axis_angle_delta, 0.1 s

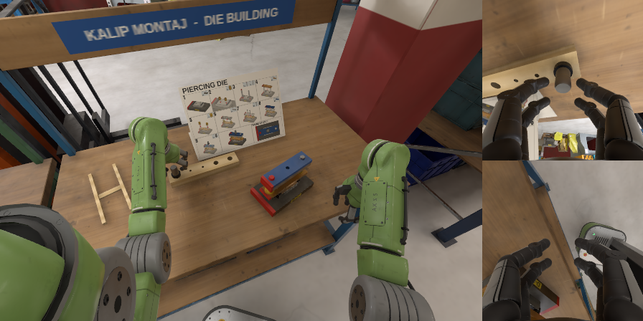R 502 -221 78, 0 0 -100, -96 -27 0, 38, tips 18 -26 146, 18 27 146, -18 27 147, -18 -27 147. L 536 388 83, 32 11 -94, -33 95 0, 41, tips 18 28 146, 18 -29 147, -18 -29 147, -18 28 147. Base. Camera 108 20 704, 62 16 -76, 25 -97 0

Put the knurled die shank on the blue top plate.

right gripper: 3.7; thumb: 0.0 0.0 0.0; index: 0.0 0.0 0.0; middle: 0.0 0.0 0.0; ring: 0.0 0.0 0.0
left position: 0.0 0.0 0.0; gripper: 2.1; thumb: 0.0 -1.1 0.1; index: 0.0 1.2 0.0; middle: 0.0 1.2 0.0; ring: 0.0 -1.2 0.0
base: 0.0 0.0 0.0
